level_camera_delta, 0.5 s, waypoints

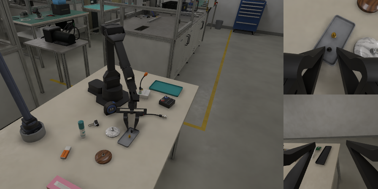R -589 396 29, 98 9 -15, -16 10 -98, 66. L -24 645 683, 1 82 -58, -100 2 1, 24. Camera 667, 2 54 84, 100 -5 0

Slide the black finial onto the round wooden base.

R500500500 L503504499500499501500
